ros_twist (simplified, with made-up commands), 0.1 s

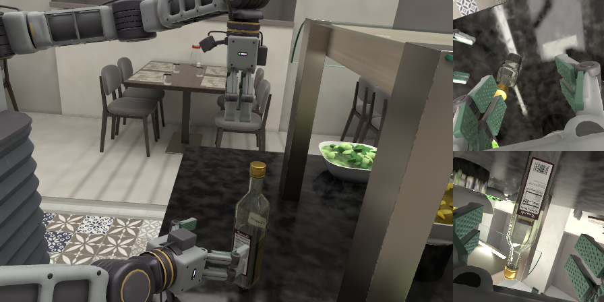R 643 -124 1032, 56 79 -25, -81 58 0, 110. L 665 52 1244, 1 0 -100, -2 100 0, 77. Camera 633 -665 1451, 2 92 -39, 100 1 8

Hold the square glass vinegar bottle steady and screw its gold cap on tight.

right_twist: {linear: {x: 0.001, y: -0.009, z: 0.002}, angular: {x: 0.00, y: 0.00, z: 0.00}}
right_gripper: {position: 0.110}
left_twist: {linear: {x: -0.002, y: 0.003, z: -0.001}, angular: {x: 0.00, y: 0.00, z: 0.00}}
left_gripper: {position: 0.077}
